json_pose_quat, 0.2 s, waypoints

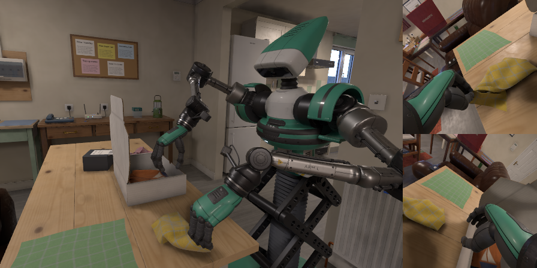R 553 -19 946, 1 7 -100, 100 -3 1, 39, tips 15 20 124, 21 74 125, 4 75 125, -12 73 122, -27 75 109. L 563 239 865, -2 -15 -99, -100 5 1, 0, tips 16 -47 121, 16 -60 126, 3 -55 124, -12 -51 121, -28 -54 109. Base. Camera 796 638 1205, -47 -86 -21, -88 47 3
{"right": {"position": [0.553, -0.019, 0.946], "rotation": [0.021, -0.717, -0.696, -0.027], "gripper": 0.039, "thumb": [0.015, 0.020, 0.124], "index": [0.021, 0.074, 0.125], "middle": [0.004, 0.075, 0.125], "ring": [-0.012, 0.073, 0.122], "little": [-0.027, 0.075, 0.109]}, "left": {"position": [0.563, 0.239, 0.865], "rotation": [0.058, 0.686, -0.723, 0.047], "gripper": 0.000, "thumb": [0.016, -0.047, 0.121], "index": [0.016, -0.060, 0.126], "middle": [0.003, -0.055, 0.124], "ring": [-0.012, -0.051, 0.121], "little": [-0.028, -0.054, 0.109]}, "base": [0.000, 0.000, 0.000]}

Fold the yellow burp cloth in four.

{"right": {"position": [0.554, -0.001, 0.936], "rotation": [0.021, -0.729, -0.684, -0.033], "gripper": 0.033, "thumb": [0.015, 0.026, 0.123], "index": [0.021, 0.071, 0.124], "middle": [0.004, 0.072, 0.125], "ring": [-0.012, 0.072, 0.122], "little": [-0.027, 0.074, 0.109]}, "left": {"position": [0.564, 0.240, 0.865], "rotation": [0.063, 0.686, -0.723, 0.053], "thumb": [0.019, -0.072, 0.106], "index": [0.019, -0.037, 0.116], "middle": [0.004, -0.047, 0.120]}}
